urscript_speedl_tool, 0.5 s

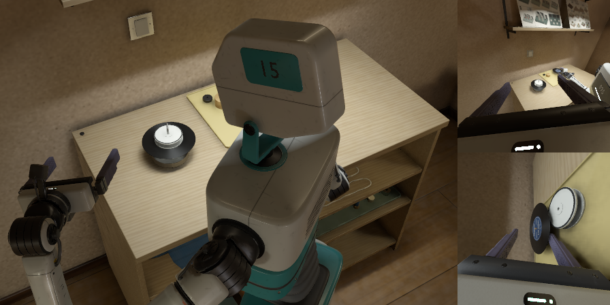R 146 1218 1556, 1 31 95, -1 95 -31, 85. L -304 798 772, 7 30 95, 98 -18 -1, 128. Base. Camera 2114, 0 71 70, 100 1 0

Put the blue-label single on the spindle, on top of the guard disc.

speedl(in_tool([0.000, 0.000, 0.000, 0.00, 0.00, 0.00]), a=5) # right
rq_move(246) # right
speedl(in_tool([0.000, 0.000, 0.000, 0.00, 0.00, 0.00]), a=5) # left
rq_move(0) # left
set_base([0.000, 0.000, 0.000])
